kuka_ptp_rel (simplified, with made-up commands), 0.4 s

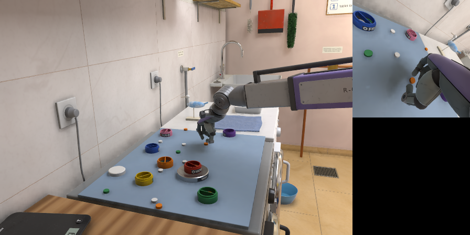R joints 6 79 125 -17 -45 29, 747 -102 884, 0 0 -100, 89 -45 0, 8, tips 17 28 104, 18 67 105, 6 36 87, -8 32 79, -18 32 71. Torso joints 699. Base. Camera 188 813 1307, 58 -76 -28, -80 -60 -4

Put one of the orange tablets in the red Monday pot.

PTP_REL {A1 2.06, A2 -0.41, A3 12.2, A4 1.44, A5 0.97, A6 -2.58}
GRIP(8.7)
